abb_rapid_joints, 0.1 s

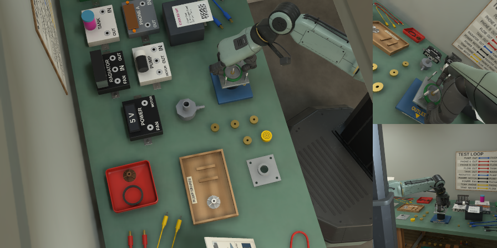R joints 67 -2 95 27 -66 -49, 343 -364 79, 0 0 -100, 92 -40 0, 33, tips 21 20 134, 21 92 135, 8 53 78, -14 51 69. Torso joints 825. Base. Camera 881 160 1591, -20 -29 -94, -83 56 1
MoveAbsJ [66.9,-2.5,94.7,26.9,-65.9,-49.0], vmax, fine, tool0;
g_MoveTo 33.3;
Set_thumb [21.2,20.3,134.2];
Set_index [20.8,92.2,135.1];
Set_middle [7.8,53.1,77.9];
Set_ring [-14.1,51.2,69.4];
Set_torso [825.5];
Set_base [0.0,0.0,0.0];

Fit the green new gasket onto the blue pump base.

MoveAbsJ [67.0,-2.2,94.9,27.0,-66.6,-48.5], vmax, fine, tool0;
g_MoveTo 33.6;
Set_thumb [21.4,20.0,134.5];
Set_index [20.5,92.2,135.4];
Set_middle [8.0,52.8,78.8];
Set_ring [-14.2,51.2,69.4];
